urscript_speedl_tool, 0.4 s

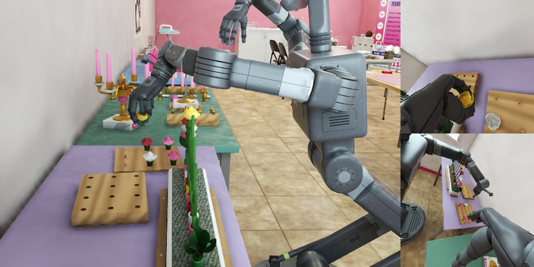R 146 105 1585, 0 100 0, -53 0 -85, 96, tips 15 -12 123, 21 106 124, 4 106 125, -13 107 122, -28 104 102. L -174 325 1200, -5 100 3, 65 1 76, 18, tips 15 -28 124, 24 -61 125, 7 -60 125, -10 -42 59, -22 -40 54. Base. Camera 501, 1 29 96, 100 -3 0

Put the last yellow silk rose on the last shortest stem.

speedl(in_tool([0.000, 0.000, 0.000, 0.00, 0.00, 0.00]), a=5) # right
rq_move(0) # right
set_thumb([0.000, 0.000, 0.000]) # right
set_index([0.000, 0.000, 0.000]) # right
set_middle([0.000, 0.000, 0.000]) # right
set_ring([0.000, 0.000, 0.000]) # right
set_little([0.000, 0.000, 0.000]) # right
speedl(in_tool([-0.152, -0.161, -0.083, -0.08, 0.13, 0.15]), a=5) # left
rq_move(247) # left
set_thumb([0.000, 0.000, 0.000]) # left
set_index([0.000, 0.000, 0.000]) # left
set_middle([0.000, 0.000, 0.000]) # left
set_ring([0.002, -0.001, -0.003]) # left
set_little([0.000, -0.003, -0.001]) # left
set_base([0.000, 0.000, 0.000])
